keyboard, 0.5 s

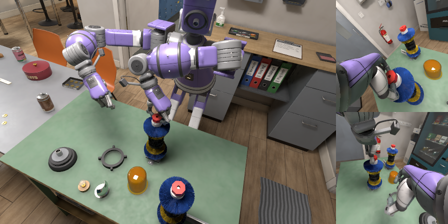R -188 518 564, 36 92 15, 38 0 -93, 30, tips 16 16 107, 16 78 108, 6 44 75, -10 40 66. L -2 529 489, 0 100 0, -76 0 65, 20, tips 16 -21 107, 17 -70 108, 6 -43 73, -10 -40 65. Base. Camera 776, 5 70 71, 100 -8 0

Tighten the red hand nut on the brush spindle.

L> s1 e33 x16 thumb 1 -8 -1 index 1 7 -1 middle 0 0 -4 ring 0 1 -4
